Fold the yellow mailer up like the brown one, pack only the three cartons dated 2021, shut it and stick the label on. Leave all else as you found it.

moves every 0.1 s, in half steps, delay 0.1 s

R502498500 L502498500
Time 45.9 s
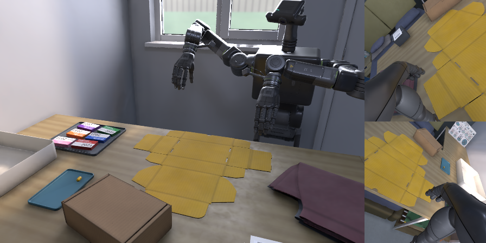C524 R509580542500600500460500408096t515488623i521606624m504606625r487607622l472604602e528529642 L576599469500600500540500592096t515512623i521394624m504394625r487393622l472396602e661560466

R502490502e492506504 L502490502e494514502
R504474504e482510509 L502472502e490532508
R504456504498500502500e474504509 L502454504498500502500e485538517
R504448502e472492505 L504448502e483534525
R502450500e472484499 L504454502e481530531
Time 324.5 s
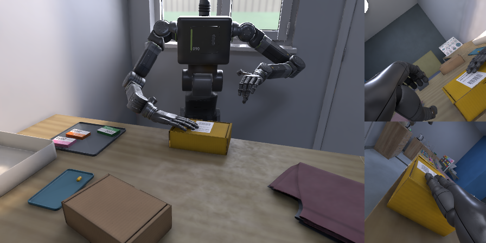C524 R498627499538591485586459470031t555604574i527644595m505655600r482646595l460623584e439591584 L569588517463572441537570561052t515487624i521420625m504420625r487419622l472418609e656574610

R486444507i500496505m499496505r500495506
R473428515502502504500i500500501m500498502r500499502
R449432530502504502500i500503497m500502497r500502498
R428446543502506502500m501503496r500503496
R412458551500506500500l499500500
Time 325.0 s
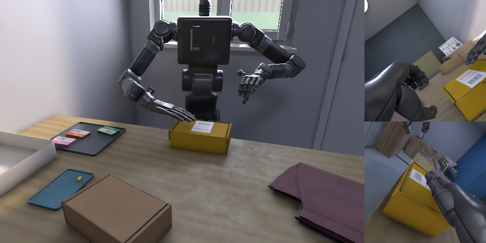C524 R493615502535593486587462468027t555604574i527641600m504650606r482642601l461623585e432587586 L569588517463572441537570561052t515487624i521420625m504420625r487419622l472418609e656574610

R406460554500506500500e428468565
R406462556500506500500r500501499
R408462554502506500500
R408464554502506500500
R408464552502506500500
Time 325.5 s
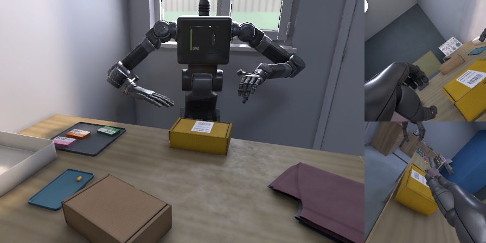C524 R471605515534593484585462464029t555604574i527643597m505653602r482645597l460623585e415580602 L569588517463572441537570561052t515487624i521420625m504420625r487419622l472418609e656574610

R426470543
R461484522500502500500
hold
R502500498
hold
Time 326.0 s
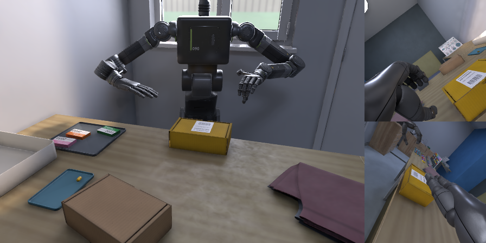C524 R456599523534592483584462461029t555604574i527643597m505653602r482645597l460623585e408573613 L569588517464572441537570561052t515487624i521420625m504420625r487419622l472418609e656574610

hold
hold
hold
hold
hold
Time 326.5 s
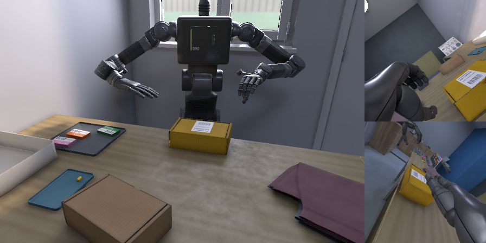C524 R457599523534593484584462461029t555604574i527643597m505653602r482645597l460623585e408573613 L569588517464572441537570561052t515487624i521420625m504420625r487419622l472418609e656574610

hold
hold
hold
hold
hold
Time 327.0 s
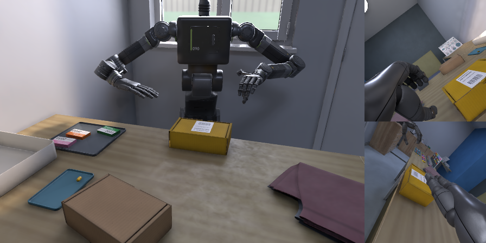C524 R457599523534593484584462461029t555604574i527643597m505653602r482645597l460623585e408573613 L569588517464572441537570561052t515487624i521420625m504420625r487419622l472418609e656574610

done
